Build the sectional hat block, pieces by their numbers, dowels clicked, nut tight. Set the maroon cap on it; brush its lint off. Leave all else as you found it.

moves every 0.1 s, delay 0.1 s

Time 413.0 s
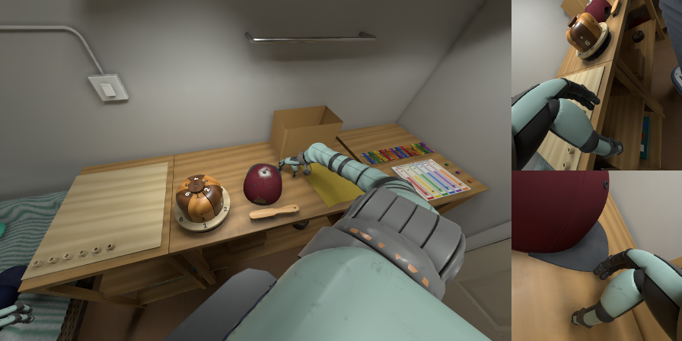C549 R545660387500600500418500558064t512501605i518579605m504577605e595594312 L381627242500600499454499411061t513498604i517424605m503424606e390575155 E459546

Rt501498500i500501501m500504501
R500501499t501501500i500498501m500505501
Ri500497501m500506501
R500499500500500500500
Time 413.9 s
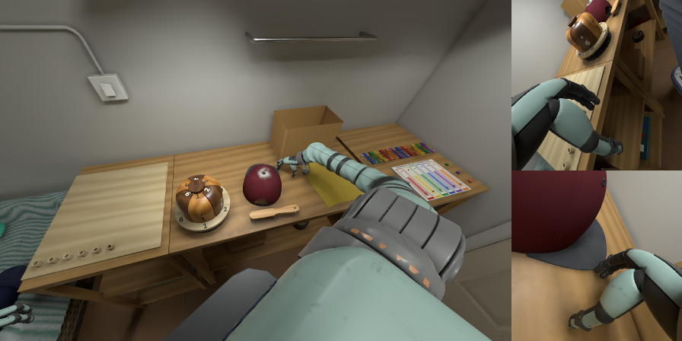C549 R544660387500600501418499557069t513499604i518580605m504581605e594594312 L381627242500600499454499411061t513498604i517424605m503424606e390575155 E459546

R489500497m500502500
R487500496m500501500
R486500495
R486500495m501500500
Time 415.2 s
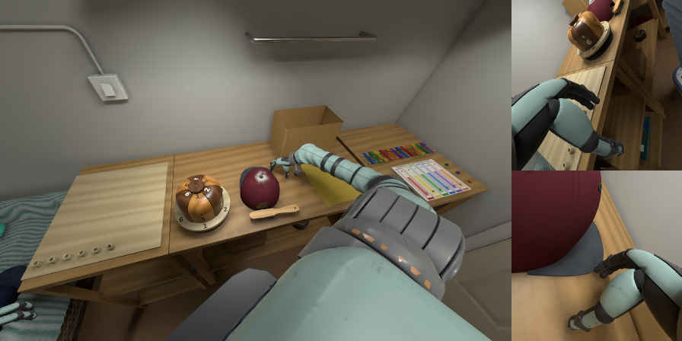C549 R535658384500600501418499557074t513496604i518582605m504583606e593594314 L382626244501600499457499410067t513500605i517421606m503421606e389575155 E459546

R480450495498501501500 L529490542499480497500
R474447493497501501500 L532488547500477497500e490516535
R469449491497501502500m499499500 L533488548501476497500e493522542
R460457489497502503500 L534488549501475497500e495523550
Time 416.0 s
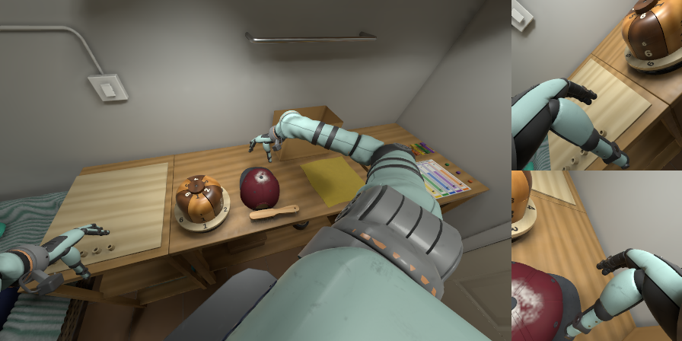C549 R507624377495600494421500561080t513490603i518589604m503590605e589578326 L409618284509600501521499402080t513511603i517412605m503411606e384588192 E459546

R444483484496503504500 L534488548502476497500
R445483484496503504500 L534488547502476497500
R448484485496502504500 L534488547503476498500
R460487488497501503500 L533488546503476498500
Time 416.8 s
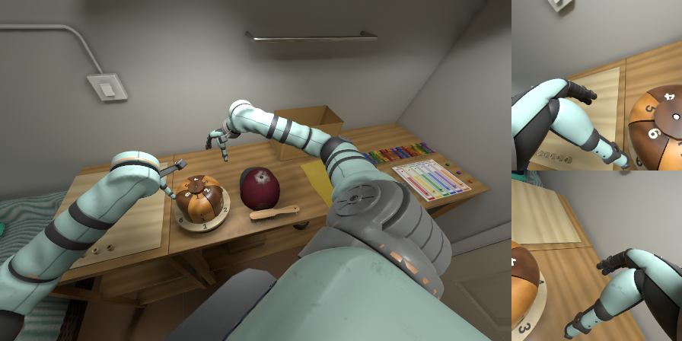C549 R468613367488598484424501565080t513490603i518589604m503590605e562583338 L437609325512598515579500439080t513511603i517412605m503411606e409588245 E459546

L502498501
hold
hold
hold
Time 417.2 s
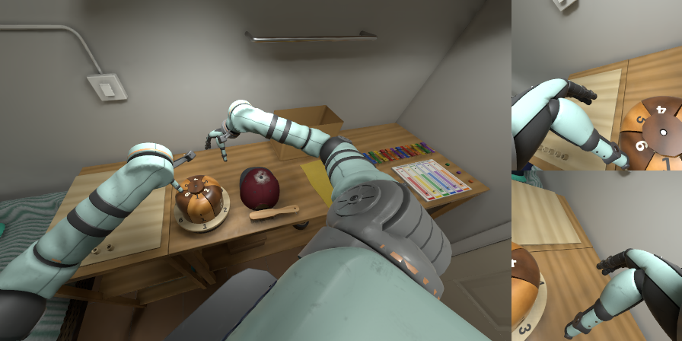C549 R468613367487598484424501565080t513490603i518589604m503590605e561584338 L439609328511598516582500443080t513511603i517412605m503411606e412587249 E459546

hold
R501498498 L500498498
hold
hold
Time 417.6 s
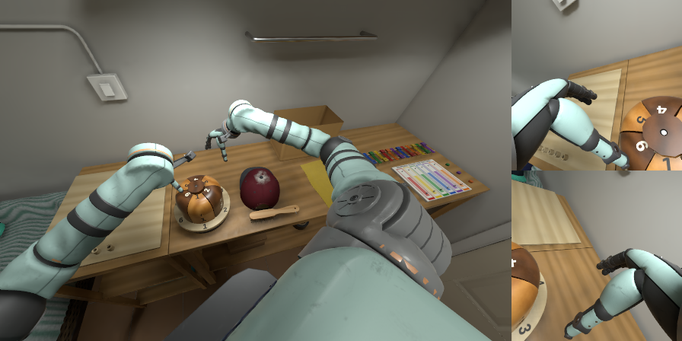C549 R468613367487598484424501565080t513490603i518589604m503590605e562584338 L439609328511598516582500443080t513511603i517412605m503411606e412587248 E459546

hold
B500500496
B500500486
B499500471
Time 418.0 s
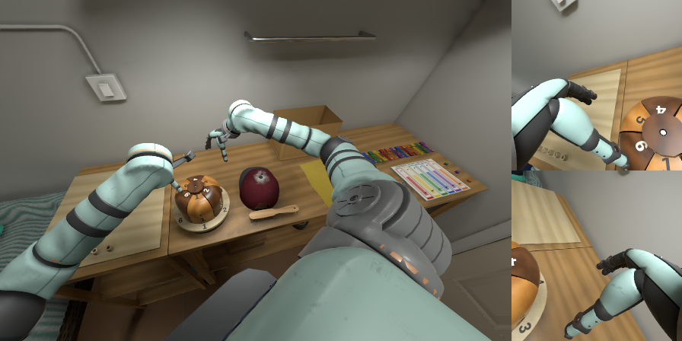C549 R468613367487598484424501565080t513490603i518589604m503590605e561584338 L439609328511598516582500443080t513511603i517412605m503411606e412587248 E459546

B499500456
B499500445
L501498498 B499500437
B499501432
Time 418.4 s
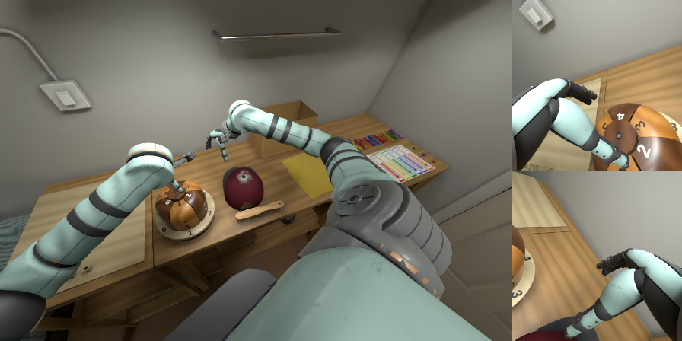C549 R468613367487598484424501565080t513490603i518589604m503590605e559583339 L439609328511598516582500443080t513511603i517412605m503411606e411587246 E459546

R500498498 B499501432
B499500436
B499500443
B499500452
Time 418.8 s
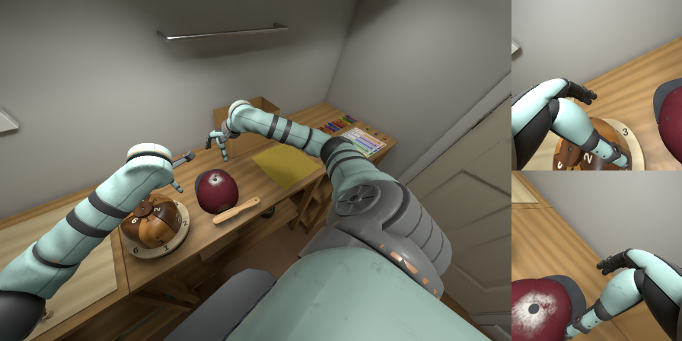C549 R468613366487598484424500565080t513490603i518589604m503590605e559583339 L439609328511598516582500443080t513511603i517412605m503411606e411587246 E459546

B499500465
B499500481
hold
hold
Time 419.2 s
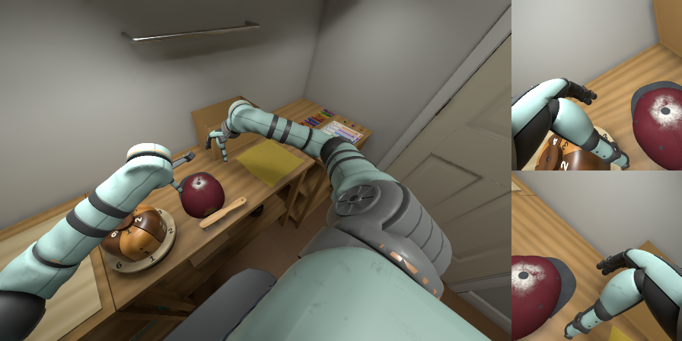C549 R468613366487598484424500565080t513490603i518589604m503590605e561584338 L439609328511598516582500443080t513511603i517412605m503411606e411587248 E459546

hold
hold
hold
hold
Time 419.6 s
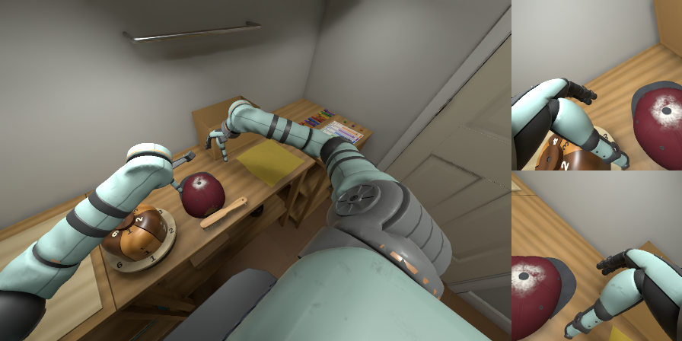C549 R468613367487598484424501565080t513490603i518589604m503590605e562583338 L439609328511598516582500443080t513511603i517412605m503411606e412587248 E459546

hold
hold
R499507498 L499511498
R498518499 L498525498
R497528499 L497538498500499500500
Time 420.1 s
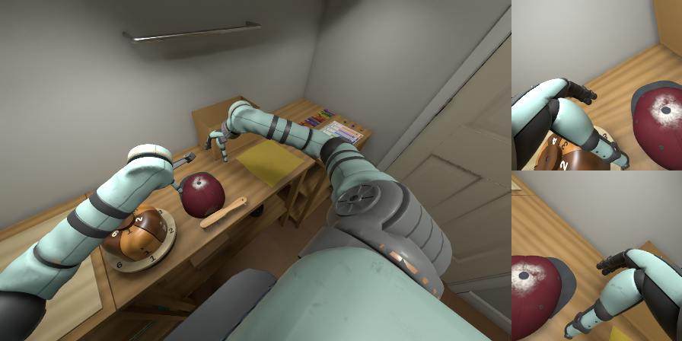C549 R468615367487598484424500565080t513490603i518589604m503590605e562584338 L439611328511598516582500443080t513511603i517412605m503411606e412588248 E459546

R497534498501500500500 L497546498
R497529498 L498540498501500500500
R499520498 L499527498e500506495
R500510498 L500513498
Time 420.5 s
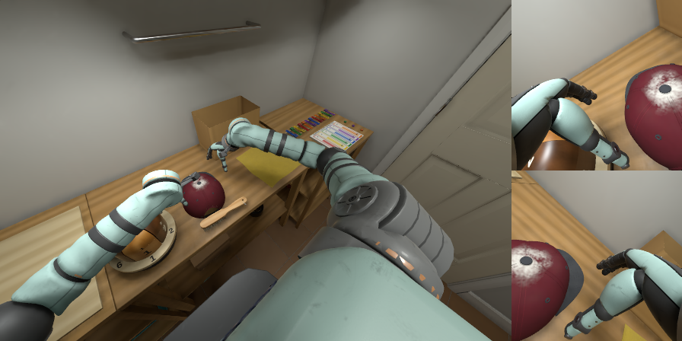C549 R467628367487598485424500565080t513490603i518589604m503590605e560591334 L438629327511598516583500444080t513511603i517412605m503411606e413595244 E459546

L500503498
hold
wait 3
R499498499
hold
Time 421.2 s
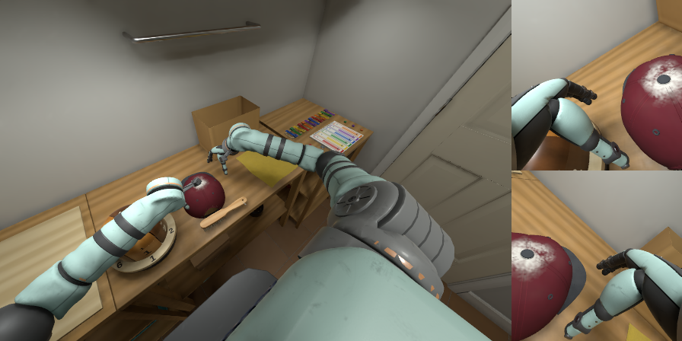C549 R467632367487598485424500565080t513490603i518589604m503590605e560593334 L438633327511598516583500444080t513511603i517412605m503411606e413595243 E459546

hold
R500498498
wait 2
E509501
E532504
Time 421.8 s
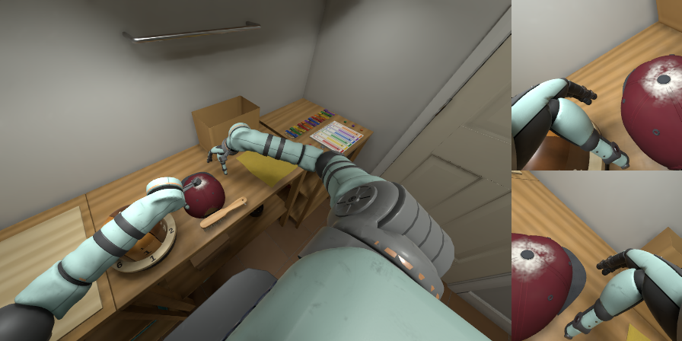C549 R467631367487598485424500566080t513490603i518589604m503590605e560593333 L438633328511598516583500444080t513511603i517412605m503411606e413595243 E459546

E564509
E592513
E606515
E600514
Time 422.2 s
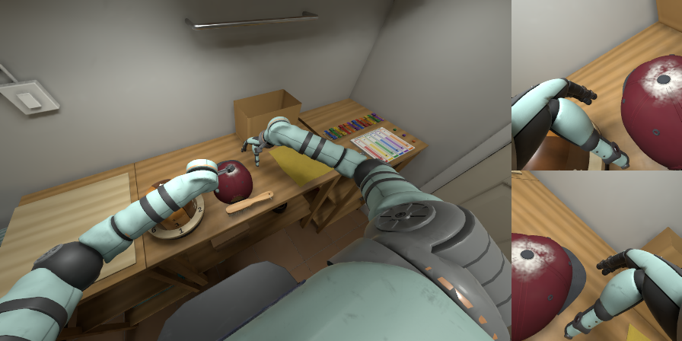C552 R507630371483598489446500584080t513490603i518589604m503590605e587592313 L468632341515598513564500423080t513511603i517412605m503411606e420594268 E475548

E575511
hold
R499498499
hold
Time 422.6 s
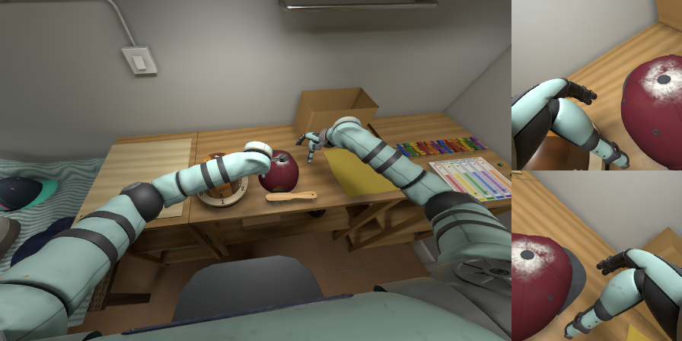C555 R550629362481598495474500597080t513490603i518589604m503590605e609591283 L504631346518598508537500407080t513511603i517412605m503411606e436593291 E493550

hold
hold
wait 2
R500511498 L499512498
R500525497 L500526498500499499500
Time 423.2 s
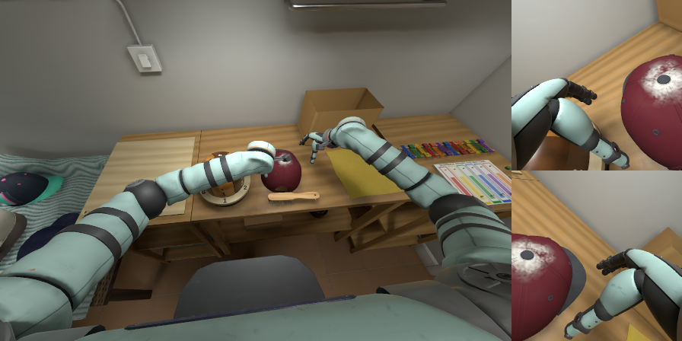C555 R551629362481598495475500597080t513490603i518589604m503590605e609591281 L506631346518598507536500407080t513511603i517412605m503411606e437593291 E494551

R499533497 L501533498
R497537498 L501536499500500500500
R496536498 L502535500e509505497
R496531498 L503531500e510503498
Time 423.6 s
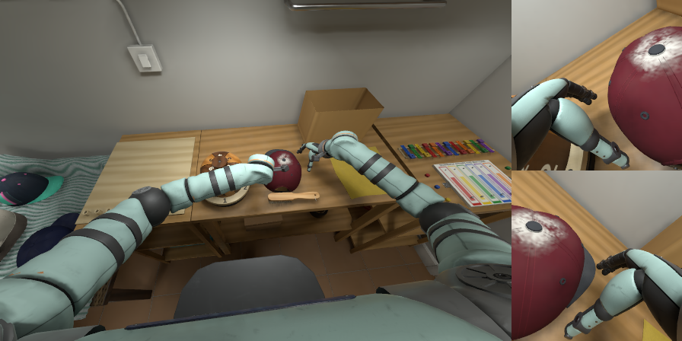C555 R551644361481598495475500597080t513490603i518589604m503590605e606597279 L506646346519598507537500407080t513511603i517412605m503411606e439598288 E494551

R494519497 L504519500
R491508496 L506508501
R490502496 L508502501
R490500496 L509500501
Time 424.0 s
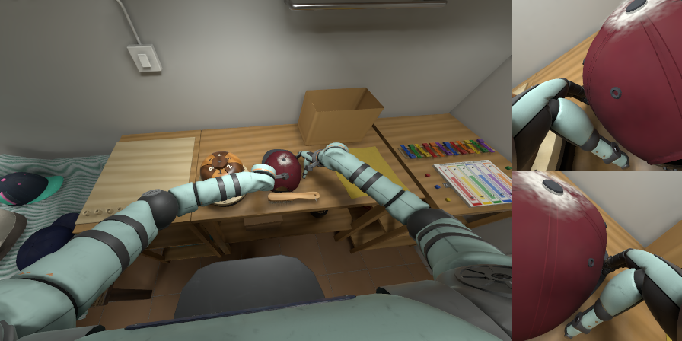C555 R549654360481598495475500597080t513490603i518589604m503590605e602602278 L509656347519598507536500407080t513511603i517412605m503411606e443599288 E494551

hold
L503498500
R496499498t503500500
Li504499500
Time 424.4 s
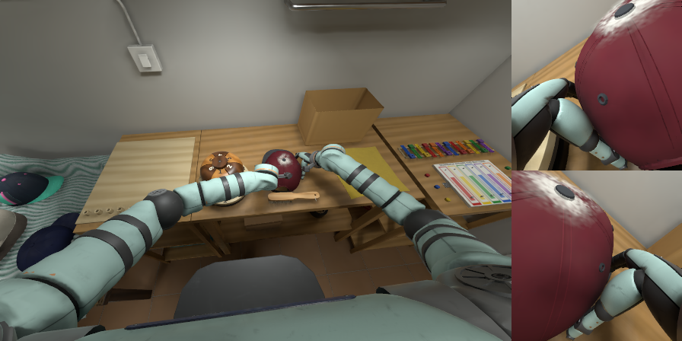C555 R547654360481598495476500597080t511490603i515589604m503590605e601603278 L511656348519598507537500407080t511511603i515412604m503411606e446598288 E494551

R497497498t504499500i503500500 L502497499t504499501
R497488498t504499500i504500500 L502488499
R497477498t504499500 L501477500i505499500
R496471498i505500500 L501470499t505500500i505499500
R496468498t504500500i505501500 L501468499i505499500e497490507
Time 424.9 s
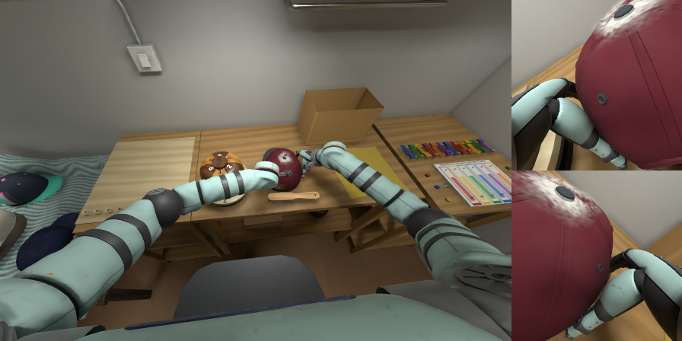C555 R547650360481598495476500597080t512489603i516588604m503590605e603601278 L511652347519598507537500407080t511510603i516411604m503411606e445598288 E494551

R496467498 L502467499e498489508
R496468498i505502499 L502467499t504501500i505500500e499491507
R496468498 L502468499t504501500e500491506
R496467498 L502467499
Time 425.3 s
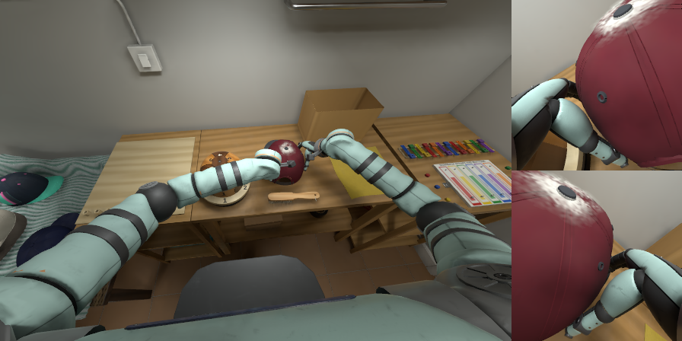C555 R547637360481598495476500597080t513490603i517589604m503590605e606596280 L511639348519598507537500407080t512510603i517410604m503411606e443594291 E494551

R496468498 L501466499
R496468497t503499499i505502499 L501467499
R495468497 L500468498
R492468497i504503499 L497468498
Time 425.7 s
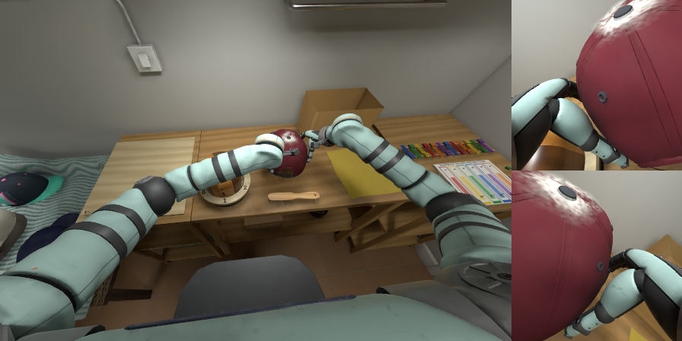C555 R546624360481598495476500597080t513490603i518587605m503590605e608590283 L511625348519598507537500407080t513510603i518411604m503411606e442591293 E494551

R487470496t505500500i504504499 L492469497t504501499e494491506
R481473494t503500500 L486472496e489492504
R476478493t502501500 L480478494e485496501
R472482492t502501499 L476482493i503500500
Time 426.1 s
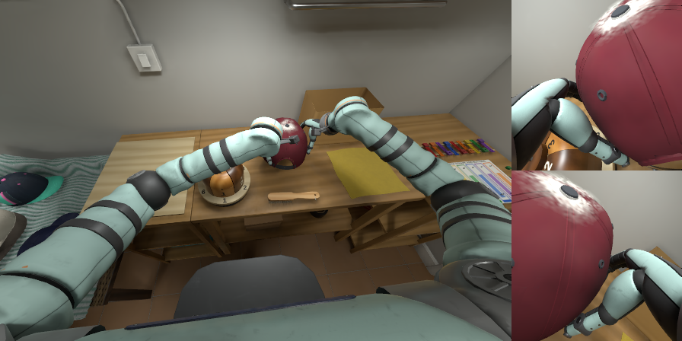C555 R542612359481598495476500597080t514490603i519590604m503590605e608585287 L507613347519598507537500407080t514510603i518411604m503411606e439588294 E494551

R469486492t504500500i503501500 L474487493
R468489492t502500499i502500500 L473489493t501500500
R469491491e481504514 L472491492t500500499i503501500
R468493491t500501500i502499501 L472492492t502500500
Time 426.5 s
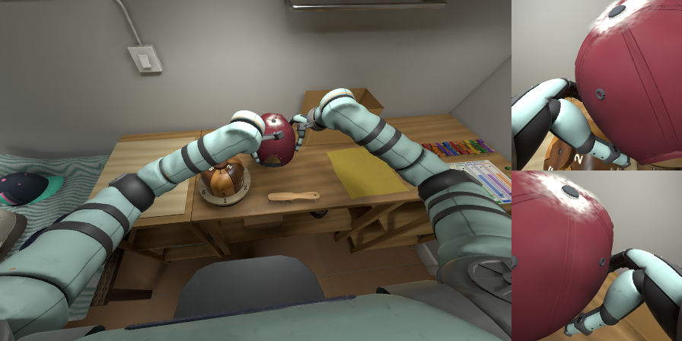C555 R531606356481598495476500597080t515491603i519591603m503590605e603583294 L496608345519598508537500407080t515511603i518410604m503411606e430590293 E494551

R468494491t502502500 L472494493
R468495491t503503501i502499500 L471495492t498499500i503501500
R468497491t502502501 L471497492t501499500i502502501
R468497492t502502500 L471497492t499499499i502504501
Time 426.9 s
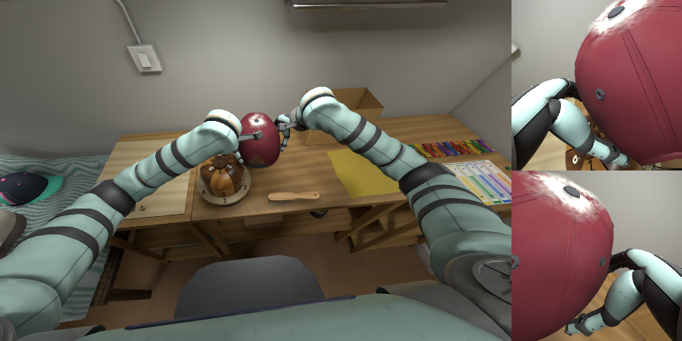C555 R518604353481598495476500597080t514492602i519591604m503590605e594584299 L483606342519598507537500407080t514510602i518411604m503411606e419591289 E494551

R468497492t498502500i501498501 L471497492t502499500i502506502
R468498492t500502500 L471498492t502499500i502507502
R469498492t503501500 L472498492t499498500i502507502
R469498491t504501500 L472498492t503498501i502507502
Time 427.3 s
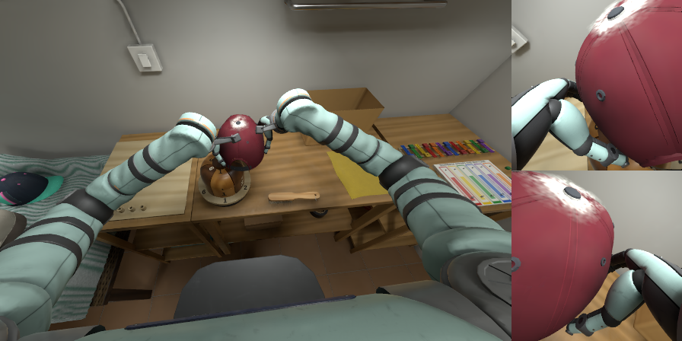C555 R504604351481598495476500597080t513493602i518590604m503590605e585585304 L470606339519598507537500407080t514510602i518414605m503411606e408592284 E494551

R469499491i502498501 L472499492i502507502
R470501492t502502501 L473501493t503496501
R476507493t499502501 L478506494t501496501i501506501
R482511494t503501501 L484511495t503496501i501506501
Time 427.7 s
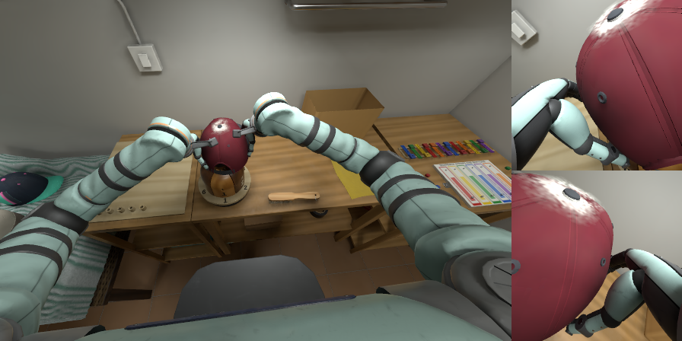C555 R492605348481598495476500597080t513492602i518590604m503590605e574585307 L458607336519598507537500407080t514511602i518417606m503411606e398592276 E494551

R490508496i502498501 L493507496t502496501
Rt502502500
L502498499t501496501
Rt504502500 Lt499497501
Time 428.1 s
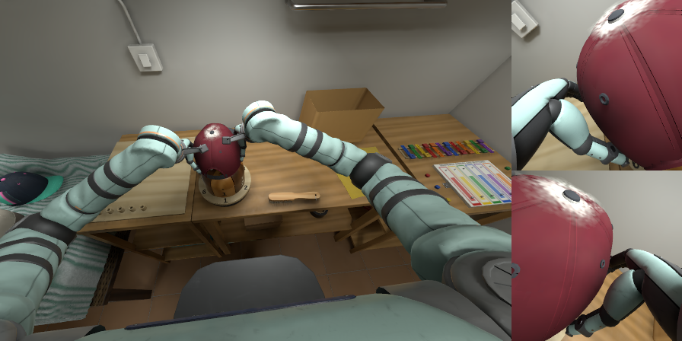C555 R487608347481598495476500597080t513492602i518589604m503590605e570587307 L453611335519598507537500407080t514510602i517418606m503411606e395593272 E494551

Lt503497501
Rt503502500 Li502505501
Rt501502501 Lt502497501
Rt500502500
Rt504501501 Lt503497501
Rt504501500 Lt502497501
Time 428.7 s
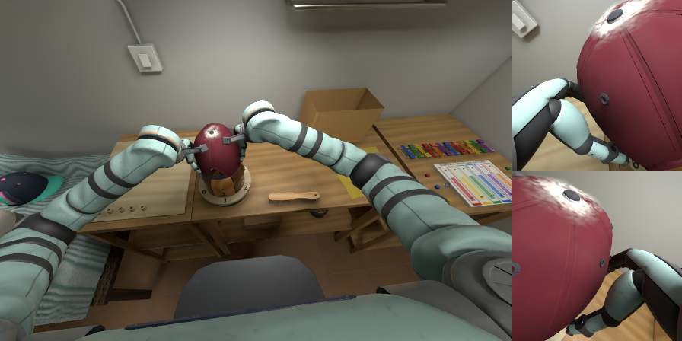C555 R487608347481598495476500597080t513492602i518589604m503590605e570587307 L453611335519598507537500407080t514509602i518419606m503411606e394593272 E494551

Rt503501500 Lt501497501i501504501
Rt502502500i501500500 Lt501497500
Rt503502501 Lt503497500
Lt502497500
Li500503500
Rt501502500i500501500 Lt500497501
R500499499t503501500 L501498499t503498500i500502500
R500506499t502501500 L501506499t502498501
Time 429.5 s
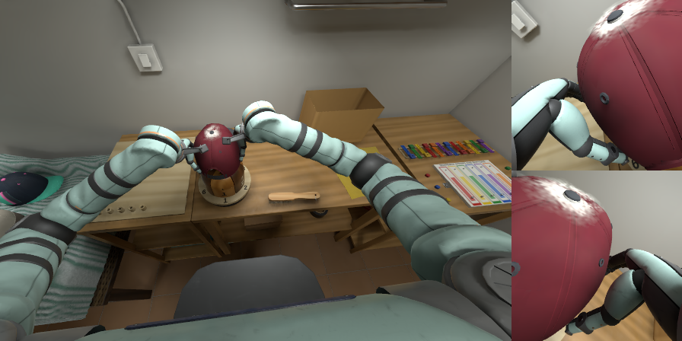C555 R487609347481598495475500597080t514493603i518589604m503590605e570587307 L453611335519598507537500407080t514508602i518419606m503411606e394593272 E494551

R500515499 L501515498t501498501
R500520498t501501500 L501520498t503498501i501503501
R500522498t500501500 L501522499
R501519499t503501500 L500519499t502498501
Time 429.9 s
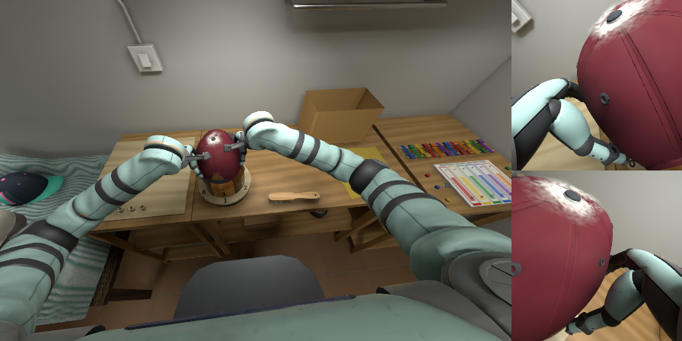C555 R487616347481598495475500597080t514493602i518589604m503590605e571590305 L453618335519598507537500407080t515509603i518419606m503411606e395596269 E494551

R502516500 L500515498t502498500
R503515500t503501500 L500515498
R502514499t501501500 L500515499t502498500i500503500
R501514500t499501500i500499500 L500515499t501497500i500503500
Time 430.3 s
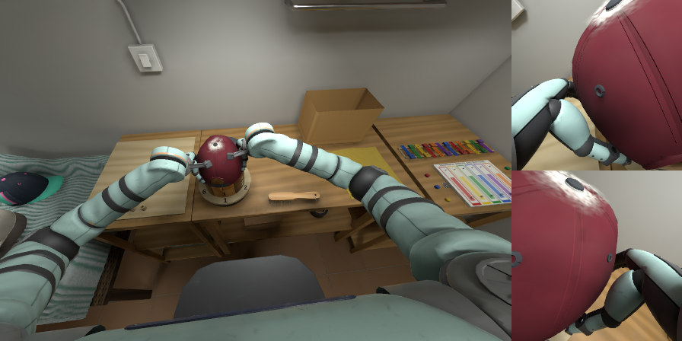C555 R487624347481598495475500597080t514492602i518590604m503590605e571594303 L453626335519598507537500407080t515509602i518419606m503411606e395599266 E494551

R501514500t503501500 L500513499t501497501
R502512499 L500512499t503497501
R502513499t503502501i500498501 L500513499t502497501i501504501e500501497
R501513500 L500513498e499501497
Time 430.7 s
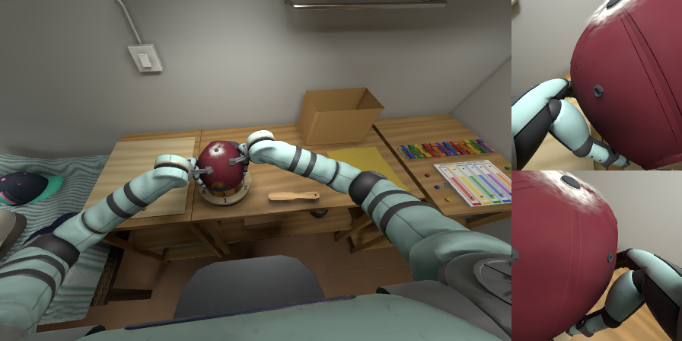C555 R488630347481598495475500597080t513492602i518590603m503590605e572597301 L452632335519598507537500407080t514511601i517418606m503411606e395601263 E494551

R501512500t500502501i500497501 L500512499t499495501i501505501
R501507499t505503501 L500507499t503495501
R501502499t504504501 Li501506501
Rt504504501i501497501 Lt503496501
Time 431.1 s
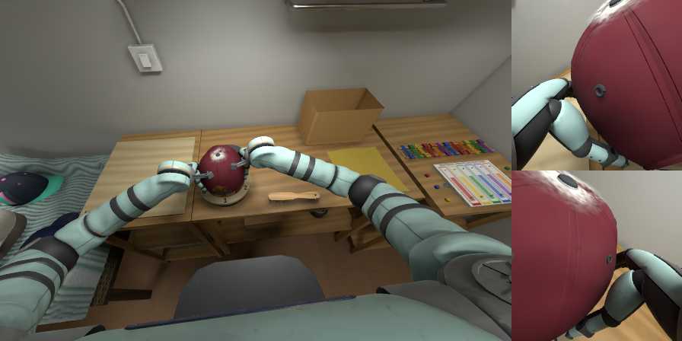C555 R488635347481598495475500597080t512489602i517590604m503590605e572598299 L451637335519598507536500407080t514510602i517418606m503411606e394602262 E494551

Rt503504501i501496501 Lt501496501
Rt501505501i501494501 Lt503496501i501507501
Rt505504501i501493502 Lt503496501
R503496500t505504501i501492502 L498496498
R510491502t505505502i501491503 L492491496t502496501i501508502
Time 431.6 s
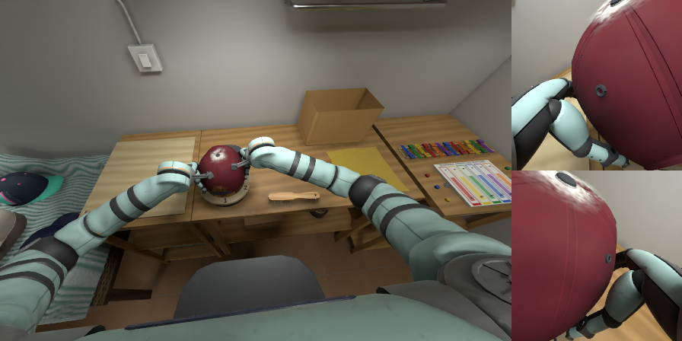C555 R489635347481598495475500597080t512489601i517589603m503590605e572599299 L451637335519598507537500407080t514511602i517418606m503411606e394602262 E494551

R513481503t503505501i501490502 L488482495t499496501
R510469502t500501502i500500501 L491469496t499500501i500499500
R505461500t497497501i500507499 L496460497t498503501i500489498
R502458500i499509498 L499458499i500487497
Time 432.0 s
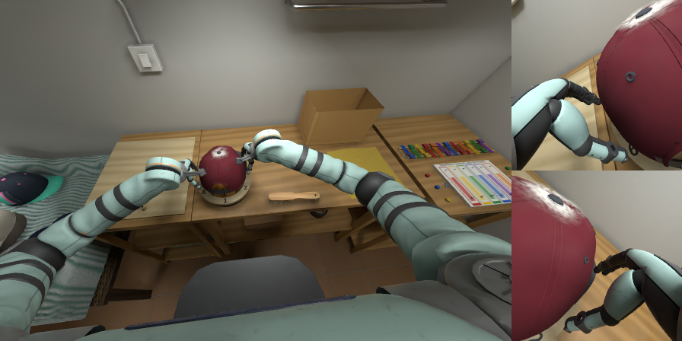C555 R493627349481598495475500597079t516493603i518580606m503590605e576595301 L447629333519598507537500407076t515507603i518425607m503411606e390599261 E494551

R501460500t500498500 L500461500t500503500i500489497
R501466499t499499500 L500466500t499501500
R501476499 L500476499
R501489499 L501488498
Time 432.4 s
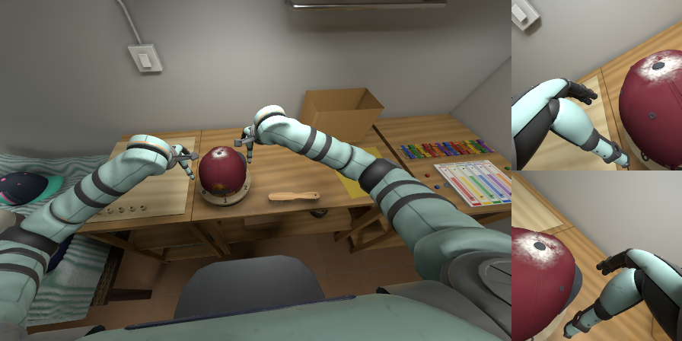C555 R493611349481598495475500597080t514490603i517588605m503590605e576588305 L447613333519598507537500407080t514511603i518412604m503411606e389592266 E494551

hold
R500498499
hold
hold
R501499499
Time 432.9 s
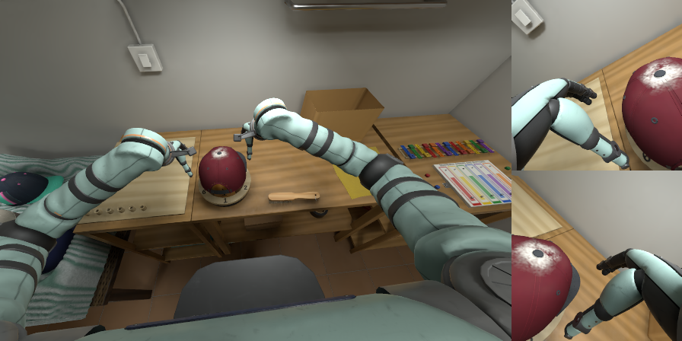C555 R493608349481598495475500597080t513490603i517588604m503590605e576587306 L447610333519598507536500407080t513511603i518411604m503411606e389591267 E494551

R502500499
L501498500
hold
L501499499
hold
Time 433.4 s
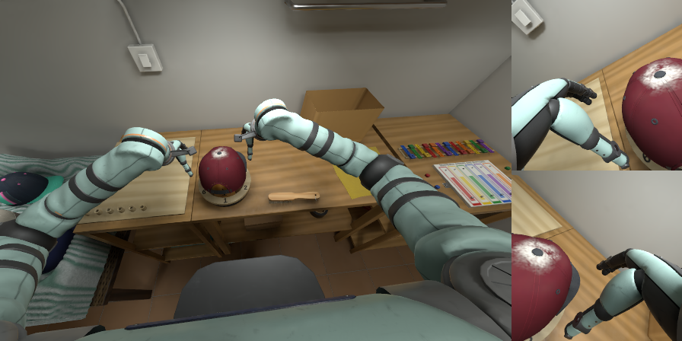C555 R493608349481598495475500597080t513490603i517588604m503590605e576587306 L447610333519598507536500407080t513511603i518411604m503411606e389591267 E494551

R502497499
R507492499500497501500
R515486498500494503500
R529482497499490504500
R542481496498486506500
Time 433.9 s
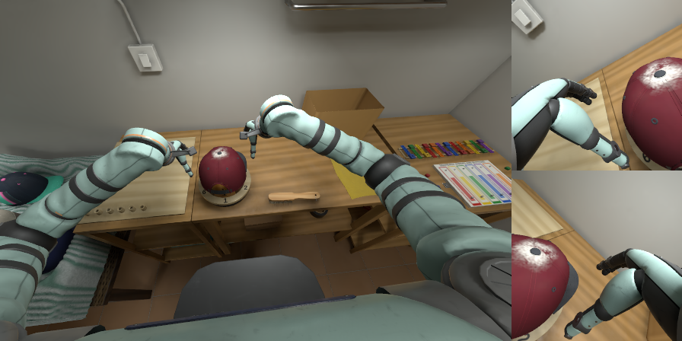C555 R497605349479598494471499596080t513490603i517588604m503590605e580586305 L447610333519598507536500407080t513511603i518411604m503411606e389591267 E494551

R548482496497484507500
R548483497496484506500
R538486497497487505500
R525490498498491503500
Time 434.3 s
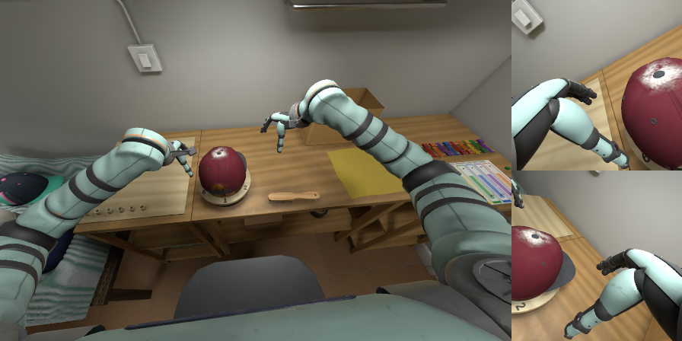C555 R516598347473595485450500587080t513490603i517588604m503590605e599582298 L447610333519598507536500407080t513511603i518411604m503411606e388591267 E494551

R512495499499495501500
R503498499
hold
hold
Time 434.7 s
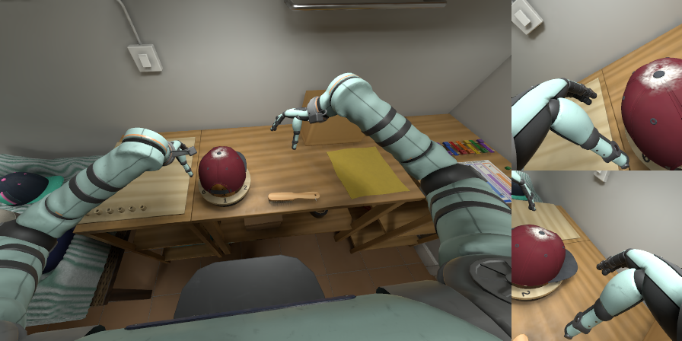C555 R522596347472594481443499582080t513490603i517588604m503590605e604580294 L447610333519598507536500407080t513511603i518411604m503411606e388591267 E494551

L507489497500501501500t500498501i500506502m500502500
L516481496500502501500t500493501i499510501m500508499
L533485493499505503500t500489501m500512500
L550492490498507505500t500493501m500511500
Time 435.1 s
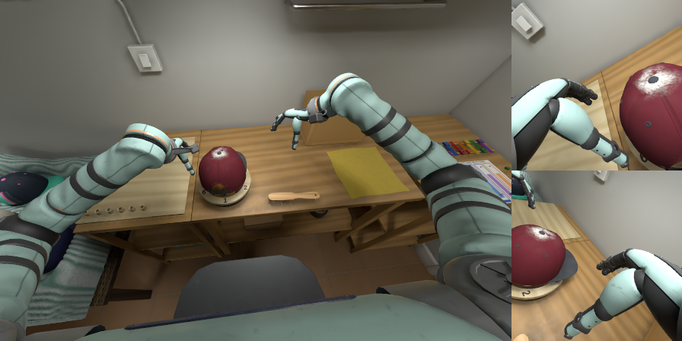C555 R523596347472594481443499582080t513490603i517588604m503590605e604580294 L450607333518598507535500406080t513508604i518416605m503413605e390589271 E494551

L558496489498508505500t500495500i500505500m500505500
R501498499 L560498488498509505500t500499500i500502500m501500500
L560499487499509505500t500489501i500508501m500502500
L558500487499509505500t499498500i500501500m500502500
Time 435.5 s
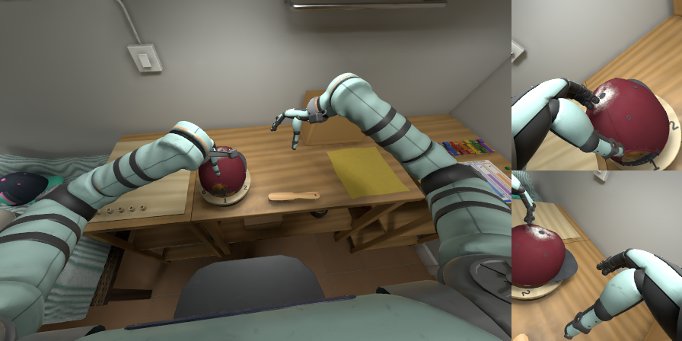C555 R522596347472594481443499582080t513490603i517588604m503590605e604580294 L474605328510599502524500403065t513500605i517423605m503422605e406586286 E494551

L554508488499509505500t500494500i500505500e548501517
L548519489499508504500t500485499i500510500m500506500e544512506
L533536492500505502500t500501499i500498500m500501500e529522494
L518550495500503501500m500499500
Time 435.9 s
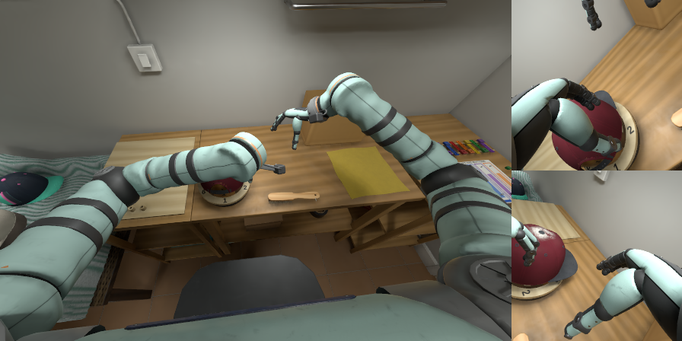C555 R522596347472594481443499582080t513490603i517588604m503590605e604580294 L498610323502600500511500401053t513493605i517429605m503425605e428586295 E494551

L511555496500502500500
L509552496t500505500
L506541497500501500500
L504528498500502500500
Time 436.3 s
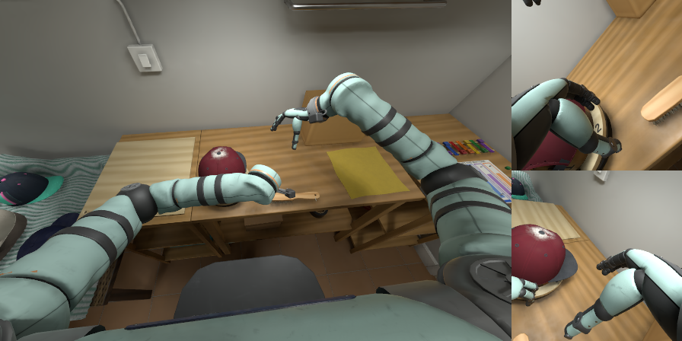C555 R522596347472594481443499582080t513490603i517588604m503590605e604580294 L505633322500600500508500400059t513496604i517424605m503424605e433596289 E494551

L502514499e500501499
Le499498501
L498499499
hold
